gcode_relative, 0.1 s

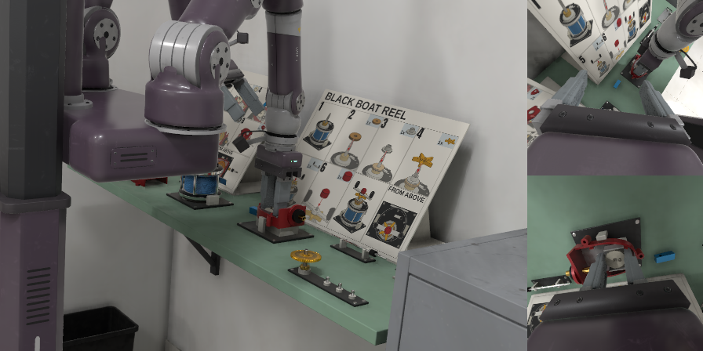R 391 -15 50, -2 0 -100, 1 100 0, 33. L 424 147 218, 35 -61 -71, -87 -50 1, 94. Base. Camera -616 -1272 511, 59 77 -24, 80 -59 8

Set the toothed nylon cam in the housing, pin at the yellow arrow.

T1 G91 G1 X0.0 Y0.1 Z-0.4 A0.0 B0.0 C0.0 S0.0
